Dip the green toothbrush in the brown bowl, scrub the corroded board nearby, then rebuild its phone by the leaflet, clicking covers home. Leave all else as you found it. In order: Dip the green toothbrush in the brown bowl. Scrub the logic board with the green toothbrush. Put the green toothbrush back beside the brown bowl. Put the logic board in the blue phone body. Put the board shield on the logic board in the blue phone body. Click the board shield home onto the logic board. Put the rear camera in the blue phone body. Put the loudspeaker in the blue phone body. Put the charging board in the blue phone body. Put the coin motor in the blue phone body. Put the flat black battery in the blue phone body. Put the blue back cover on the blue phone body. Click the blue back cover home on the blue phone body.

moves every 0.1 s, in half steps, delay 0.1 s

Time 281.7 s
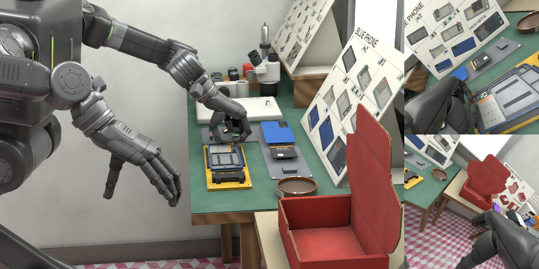C520 R467617488500600500599500485096t515488623i521606624m504606625r487607622l472604602e372545466 L510643609500600500400500493002t518467607i519444608m506456565r490457557l478459552e475605686

hold
hold
hold
L502498502
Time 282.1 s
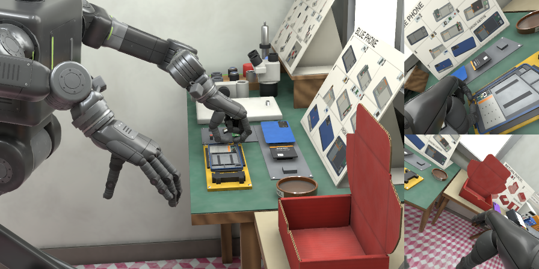C520 R467617488500600500599500485096t515488623i521606624m504606625r487607622l472604602e372545466 L510643609500600500400500493002t518467607i519444608m506456565r490457557l478459552e475605686

hold
hold
hold
hold
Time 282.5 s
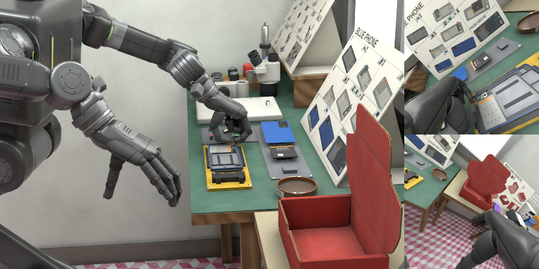C520 R467617488500600500599500485096t515488623i521606624m504606625r487607622l472604602e372545466 L510643609500600500400500493002t518467607i519444608m506456565r490457557l478459552e475605686

hold
Lt500498499i500502499
Lt500499500i500501500
Lt500501500i500499500
